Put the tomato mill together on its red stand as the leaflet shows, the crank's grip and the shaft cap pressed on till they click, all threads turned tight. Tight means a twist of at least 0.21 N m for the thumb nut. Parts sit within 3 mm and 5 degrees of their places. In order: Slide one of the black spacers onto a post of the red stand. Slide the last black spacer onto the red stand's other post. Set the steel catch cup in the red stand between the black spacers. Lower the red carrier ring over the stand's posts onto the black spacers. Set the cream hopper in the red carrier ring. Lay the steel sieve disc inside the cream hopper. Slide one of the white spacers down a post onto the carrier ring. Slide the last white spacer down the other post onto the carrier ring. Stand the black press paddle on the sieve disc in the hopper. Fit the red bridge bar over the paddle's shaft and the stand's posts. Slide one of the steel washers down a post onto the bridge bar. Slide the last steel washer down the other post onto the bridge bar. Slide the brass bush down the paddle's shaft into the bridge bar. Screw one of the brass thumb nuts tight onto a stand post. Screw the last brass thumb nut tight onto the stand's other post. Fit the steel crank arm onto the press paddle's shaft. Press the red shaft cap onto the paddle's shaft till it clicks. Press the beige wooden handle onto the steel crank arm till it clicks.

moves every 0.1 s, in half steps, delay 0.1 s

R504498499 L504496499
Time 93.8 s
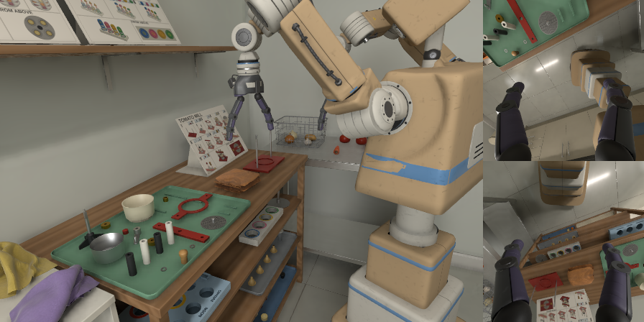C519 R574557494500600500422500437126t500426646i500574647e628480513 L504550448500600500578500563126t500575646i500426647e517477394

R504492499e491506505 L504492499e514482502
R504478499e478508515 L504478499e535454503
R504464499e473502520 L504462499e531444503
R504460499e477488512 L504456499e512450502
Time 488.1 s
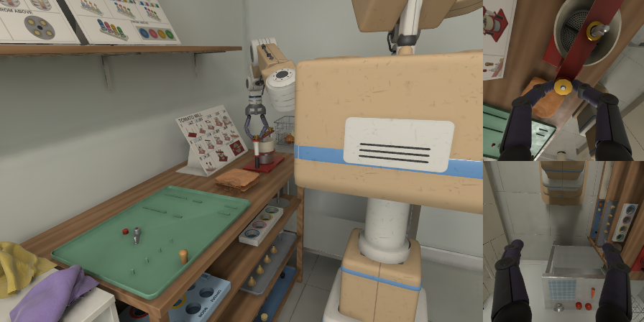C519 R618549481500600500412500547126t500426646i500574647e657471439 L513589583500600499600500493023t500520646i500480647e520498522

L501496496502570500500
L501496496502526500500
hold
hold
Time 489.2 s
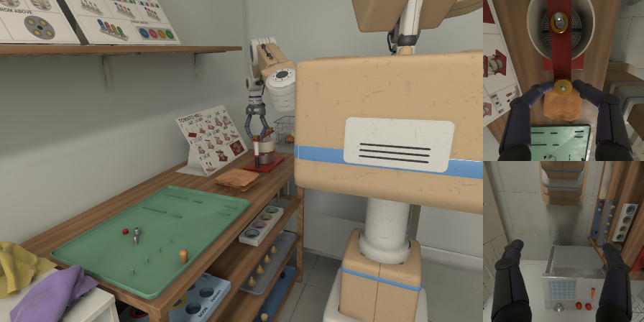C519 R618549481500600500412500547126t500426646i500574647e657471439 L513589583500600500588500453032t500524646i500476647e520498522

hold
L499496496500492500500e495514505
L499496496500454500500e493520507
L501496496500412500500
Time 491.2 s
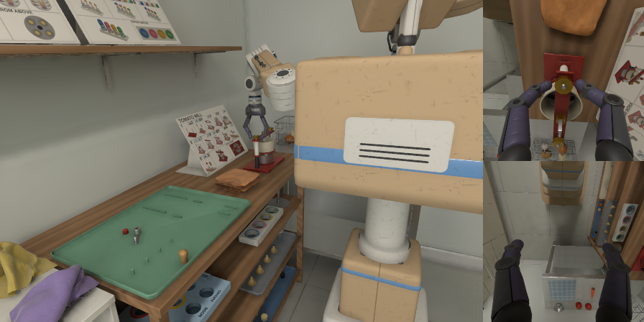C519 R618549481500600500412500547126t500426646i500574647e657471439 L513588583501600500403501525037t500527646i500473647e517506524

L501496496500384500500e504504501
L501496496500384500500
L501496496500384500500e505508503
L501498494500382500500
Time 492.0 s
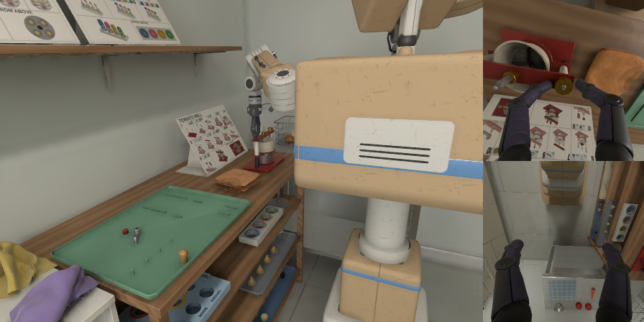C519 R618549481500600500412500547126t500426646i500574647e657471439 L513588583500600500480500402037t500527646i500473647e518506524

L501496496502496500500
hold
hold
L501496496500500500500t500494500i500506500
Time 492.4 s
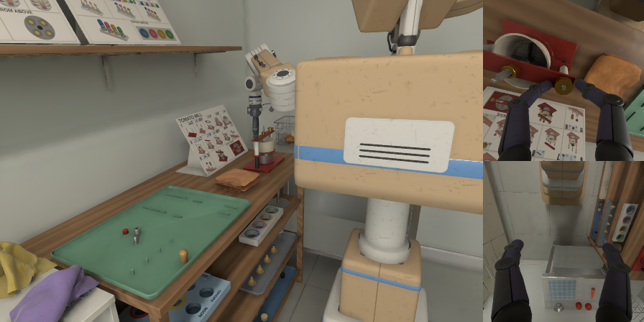C519 R618549481500600500412500547126t500426646i500574647e657471439 L513589583500600500485500401037t500527646i500473647e517505524

hold
L501496494t500494500i500506500
Lt500499500i500506500
Li500506500
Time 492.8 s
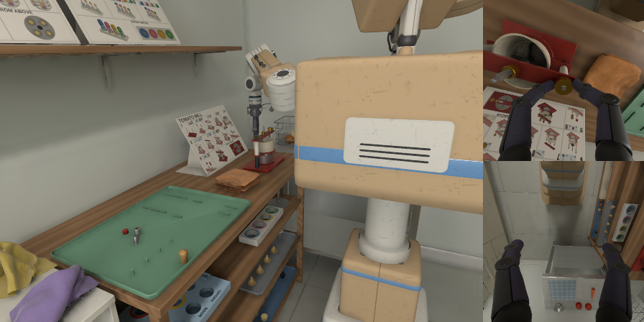C519 R618549481500600500412500547126t500426646i500574647e657471439 L513589583500600500485500401027t500522647i500479647e517505524

Lt500496498i500505498
Lt500492497i500509496
Lt500489497i500513495
Lt500490497
hold
L501496496500508500500
L501496496500546500500i500513495
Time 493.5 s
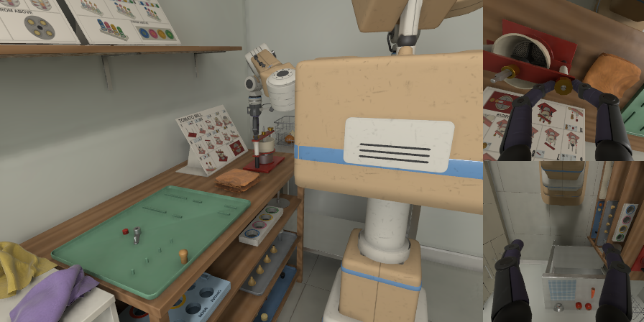C519 R618549481500600500412500547126t500426646i500574647e657471439 L513589583500600500485500401024t500520646i500480647e517505524

L501496496500590500500
L501496496500614500500
L501494496500618500500
L501494496502618500500
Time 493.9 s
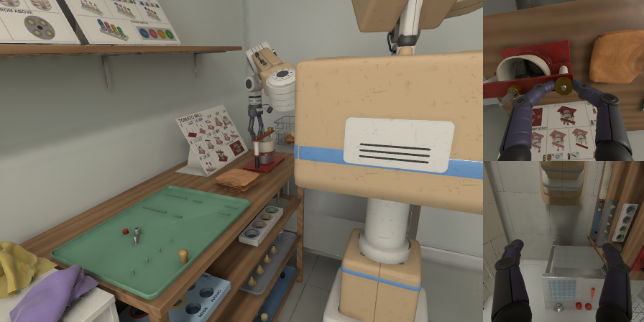C519 R618549481500600500412500547126t500426646i500574647e657471439 L513589583500600500437500422023t500520646i500480646e517503523

L502496498502618500500
L502496498500614500500
L502494498500616500500
L502496498500616500500
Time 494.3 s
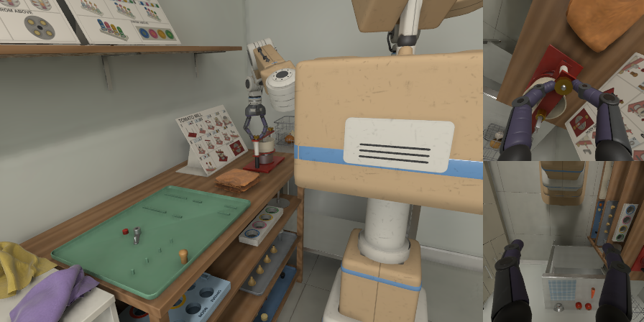C519 R618549481500600500412500547126t500426646i500574647e657471439 L513589583500600500400500497023t500521646i500481646e518500522

L502496498502614500500
L501494496500616500500
L502494498500618500500
L502496498500618500500
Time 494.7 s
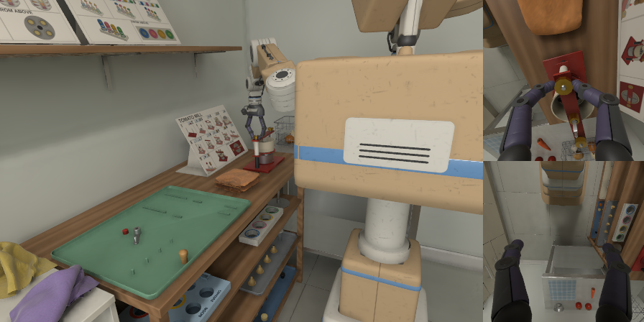C519 R618549481500600500412500547126t500426646i500574647e657471439 L513589583500600499431500573024t500521646i500480646e520499522

L501496496500616498500
L503496495500616498500
L503496495500616500500
L503496495502618500500
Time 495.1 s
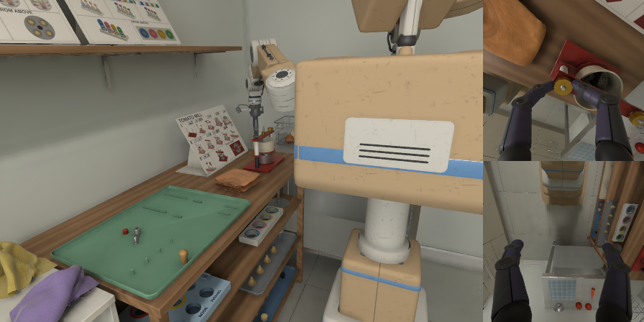C519 R618549481500600500412500547126t500426646i500574647e657471439 L513589583500600499509501600024t500520646i500480646e520499522

L501496496500618500500
L501496496500616500500
L501496496500608500500
L501496496500570500500
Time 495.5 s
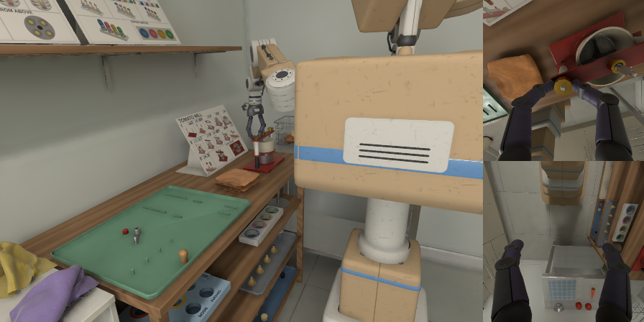C519 R618549481500600500412500547126t500426646i500574647e657471439 L513589583500600500581500558024t500520646i500480646e520499522

hold
hold
hold
Lt500485495i500523491e494512503
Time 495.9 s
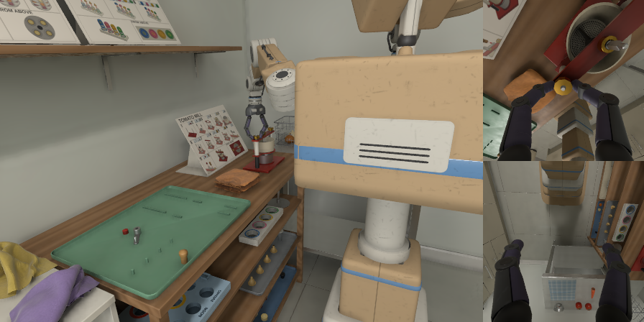C519 R618549481500600500412500547126t500426646i500574647e657471439 L513589583500600500595500531024t500520646i500480646e520499522

L501496496500506500500t500477489i500535482
L501496496500536500500t500475488i500538479
L501496496500570500500t500474488i500538479
L501496494500586500500t500475488
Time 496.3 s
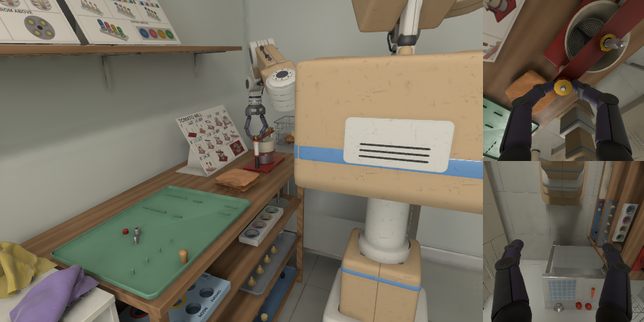C519 R618549481500600500412500547126t500426646i500574647e657471439 L513589583500600500598500522022t500519645i500480646e519499522

L501496494500590500500
L501496496502588500500
L501494496502582500500
L501494496500552500500
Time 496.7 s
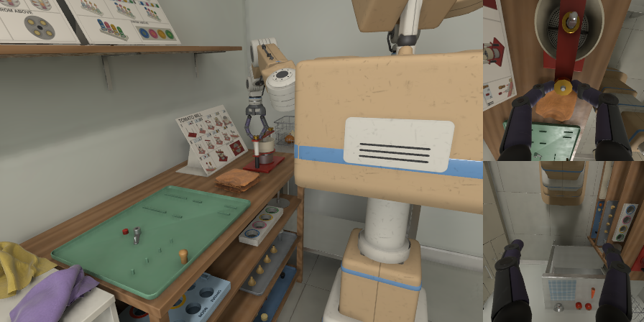C519 R618549481500600500412500547126t500426646i500574647e657471439 L513589583500600500592500460022t500519645i500480646e520498522

hold
L499496496500506500500
hold
hold
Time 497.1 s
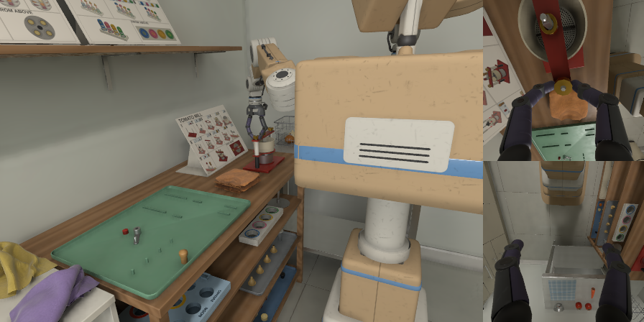C519 R618549481500600500412500547126t500426646i500574647e657471439 L513589583500600500580500441022t500519645i500480646e520498522

Lt500480492i500530486
Lt500493498i500511497
Lt500501500i500499500
L501496496t500503500i500497500
L501496496t500504500i500495500
Lt500506500i500494500
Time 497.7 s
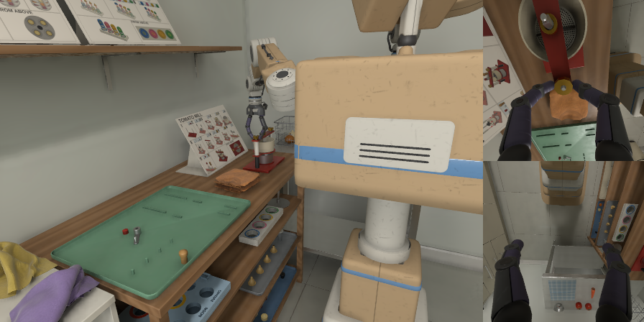C519 R618549481500600500412500547126t500426646i500574647e657471439 L513589583500600500580500440027t500522646i500478647e520498522

hold
Li500498500
hold
hold
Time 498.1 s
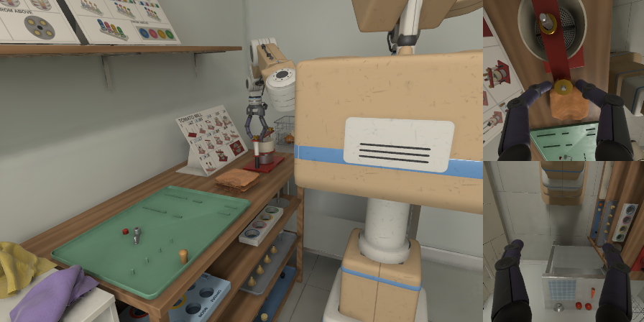C519 R618549481500600500412500547126t500426646i500574647e657471439 L513589583500600500580500440038t500528646i500473647e520498522

L501494496
L501488496
L501478496
L497468492e492500499
L483462482
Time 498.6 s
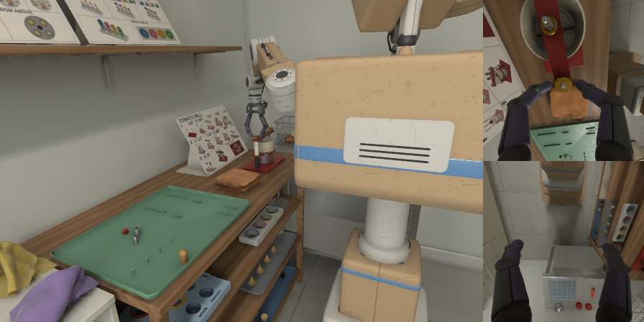C519 R618549481500600500412500547126t500426646i500574647e657471439 L513586583500600500580500440038t500528646i500473647e519497521

L465460469500498500500
L444474452500488500500
L432492440498474500500
L429504434498462500500
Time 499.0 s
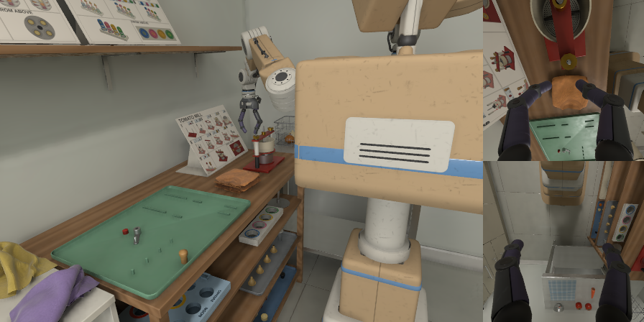C519 R618549481500600500412500547126t500426646i500574647e657471439 L504581576500600501583500445038t500528646i500473647e513491517

L431510436500452500500
L436512437500444502500
L442512440498438502500
L447512441498436500500
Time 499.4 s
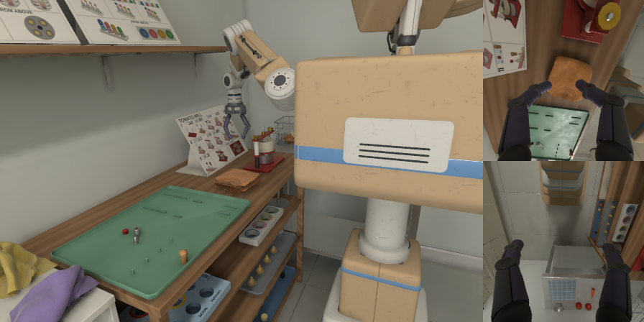C519 R618549481500600500412500547126t500426646i500574647e657471439 L489584564500600501598500478038t500528646i500473647e500487510

L447512443498436500500
L449512445500440500500
L451514443500440502500
L450514441500438502500
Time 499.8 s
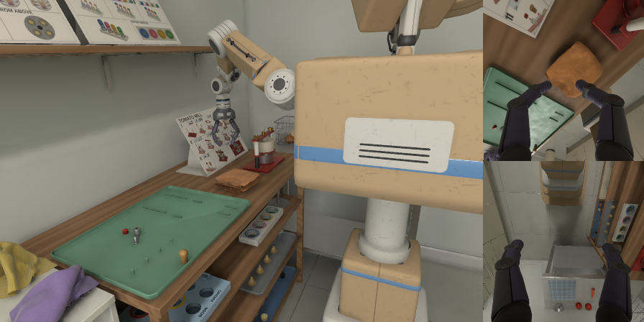C519 R618549481500600500412500547126t500426646i500574647e657471439 L478587552501600501597499524038t500528646i500473647e488488502

L452512441498438500500
L452514441498438500500
L453514442500440500500
L452514441500440502500
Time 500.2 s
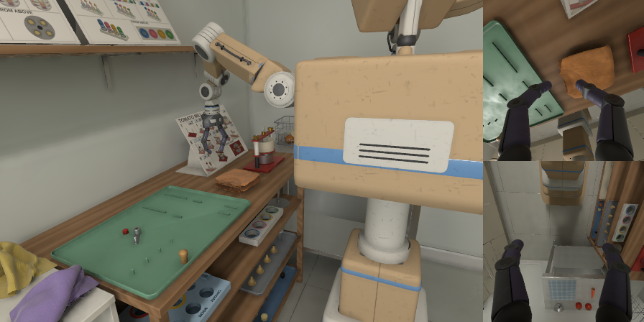C519 R618549481500600500412500547126t500426646i500574647e657471439 L467591541500600500576500564038t500528646i500473647e478490493

L454512440498440502500
L456514438498438500500
L454514438500438500500
L456514438500438500500
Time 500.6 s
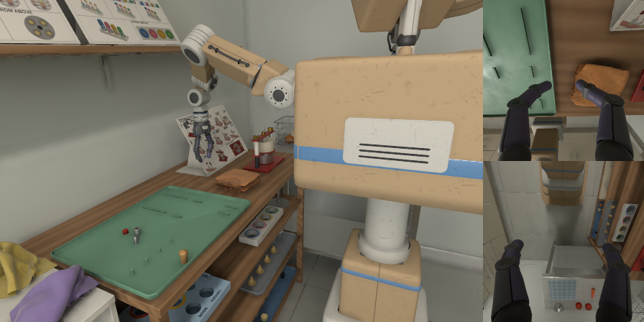C519 R618549481500600500412500547126t500426646i500574647e657471439 L458594529500600500541500591038t500528646i500473647e471492484

L456512438500438502500
L456512436500438502500
L458512436500440500500
L460514437498440500500
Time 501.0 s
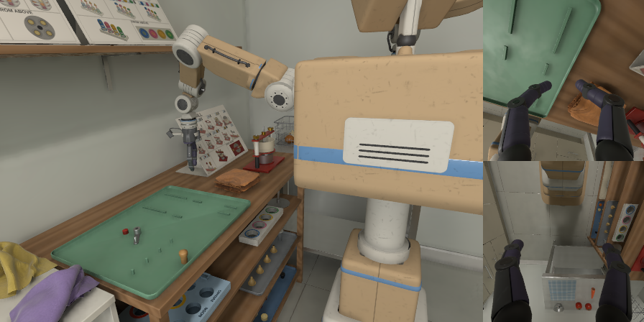C519 R618549481500600500412500547126t500426646i500574647e657471439 L448598516500600500497500600038t500528646i500473647e466493475

L458514440498440500500
L458512436500438500500
L460512435500440502500
L461512433500438502500
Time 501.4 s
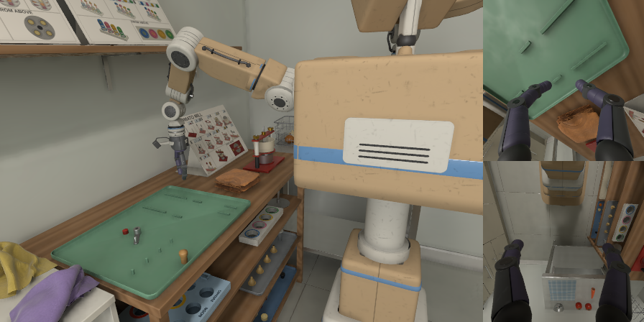C519 R618549481500600500412500547126t500426646i500574647e657471439 L439601504501600500454500589038t500528646i500473647e464495467

L461512433500438500500
L462512435500438500500e488522463
L464512437500440500500e488524463
L463510433498438502500e491522465
